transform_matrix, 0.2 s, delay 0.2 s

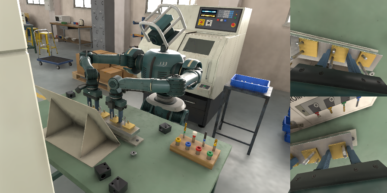R 441 -201 78, 0 0 -100, 0 -100 0, 49. L 440 -21 77, -1 0 -100, 0 100 0, 49. Base. Camera 1121 612 631, -76 -51 -41, -57 82 6
right matrix: 1.000 -0.005 0.003 0.441 -0.005 -1.000 0.004 -0.201 0.003 -0.004 -1.000 0.078; gripper: 0.049
left matrix: -1.000 0.002 -0.005 0.440 0.002 1.000 0.001 -0.021 0.005 0.001 -1.000 0.077; gripper: 0.049
base: 0.000 0.000 0.000

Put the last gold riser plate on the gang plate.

right matrix: 1.000 -0.005 0.004 0.441 -0.005 -1.000 0.004 -0.201 0.004 -0.004 -1.000 0.076; gripper: 0.066
left matrix: -1.000 0.002 -0.005 0.440 0.002 1.000 0.000 -0.021 0.005 0.000 -1.000 0.075; gripper: 0.066
